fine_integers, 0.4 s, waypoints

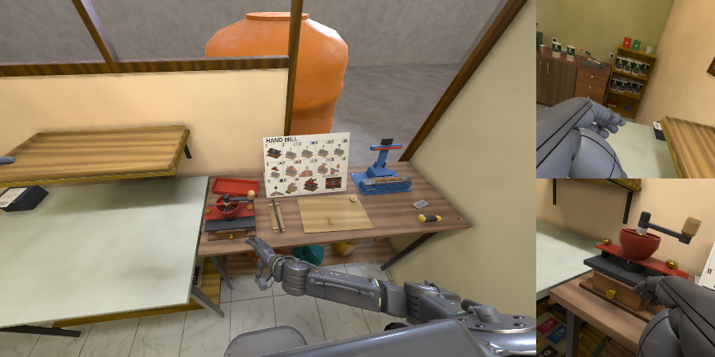R 367 13 91, 7 53 -84, 98 14 17, 81, tips 12 -26 94, 18 104 95, 3 104 96, -11 105 93, -24 101 75. L 399 421 551, 79 25 -56, 30 -95 0, 81, tips 13 10 103, 18 -89 104, 3 -89 105, -11 -90 102, -24 -88 86. Base. Head -9 46. Camera 132 -12 737, 69 -10 -72, -15 -99 0
36684,1269,9068,-17584,-21313,-6818,8060,1230,-2575,9422,1794,10390,9513,314,10430,9581,-1079,10482,9274,-2445,10097,7491,39926,42056,55074,-26243,-4039,-13952,8060,1263,1031,10331,1775,-8900,10427,335,-8949,10526,-1057,-9013,10209,-2365,-8790,8573,0,0,0,-1503,7993

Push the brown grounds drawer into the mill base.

36301,-1836,12335,-16109,-20689,-7180,8060,1190,-2623,9355,1798,10385,9518,339,10442,9567,-1069,10439,9328,-2477,10112,7473,39891,42066,55095,-26226,-4048,-13969,8060,1263,1028,10332,1775,-8898,10428,335,-8947,10526,-1057,-9014,10208,-2365,-8789,8573,-2,-27,-2,-1359,7997
